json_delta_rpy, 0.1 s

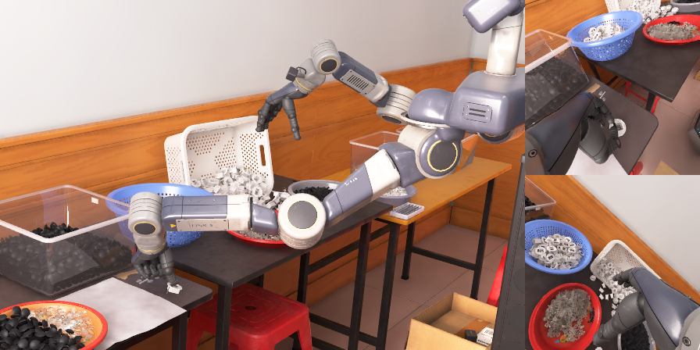R 577 25 280, 0 0 -100, 100 0 0, 96, tips 15 -12 123, 21 106 124, 4 106 125, -13 107 122, -28 104 102. L 515 484 19, -27 -26 -92, -87 47 13, 1, tips 17 -34 107, 19 -56 108, 7 -44 68, -10 -42 60, -22 -40 54. Camera -501 1616 717, 55 -79 -28, -81 -59 7

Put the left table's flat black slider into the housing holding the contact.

{"left": {"rotation": {"roll": 0.3, "pitch": 0.3, "yaw": 0.1}, "grip": 0.00}}
